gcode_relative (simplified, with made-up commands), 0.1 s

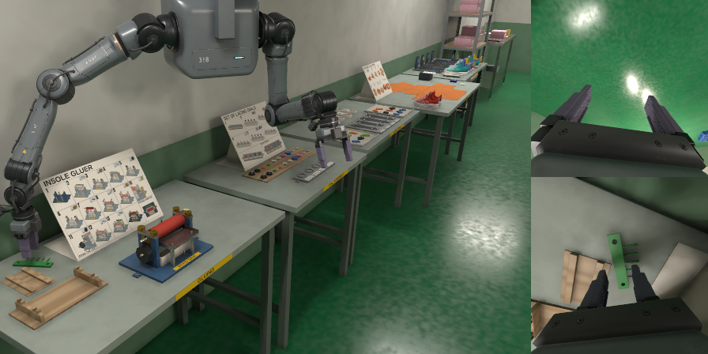R 83 -704 59, 0 0 -100, -86 51 0, 42. L 417 279 331, 34 8 -94, 2 100 9, 94. Base. Camera 1657 -688 908, -81 45 -38, 48 88 2

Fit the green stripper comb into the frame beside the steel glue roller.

T1 G91 G1 X-0.4 Y-0.5 Z-6.1 A-0.4 B1.0 C0.0 S42.3
